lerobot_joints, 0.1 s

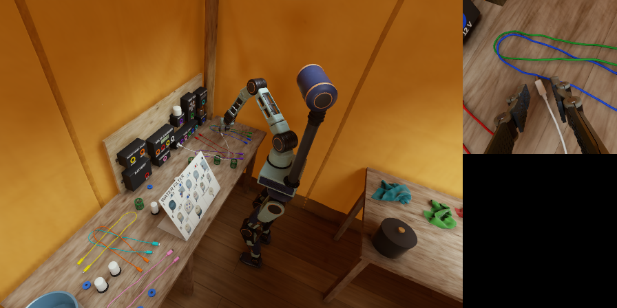R joints 33 54 6 101 69 -17 -54, 561 -351 71, 34 -42 -84, -77 -64 0, 35. Torso joints 427. Base. Camera -82 1138 1271, 26 -70 -67, -90 -42 9
{"j1.pos": 33.2, "j2.pos": 54.0, "j3.pos": 6.5, "j4.pos": 100.6, "j5.pos": 69.5, "j6.pos": -17.0, "j7.pos": -53.7, "grip.pos": 25, "t1.pos": 427.2, "forward.pos": 0.0, "left.pos": 0.0, "turn_left.pos": 0.0}

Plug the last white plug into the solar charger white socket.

{"j1.pos": 34.6, "j2.pos": 57.0, "j3.pos": 8.1, "j4.pos": 99.5, "j5.pos": 63.9, "j6.pos": -18.9, "j7.pos": -49.4, "grip.pos": 25, "t1.pos": 427.3, "forward.pos": 0.0, "left.pos": 0.0, "turn_left.pos": 0.0}
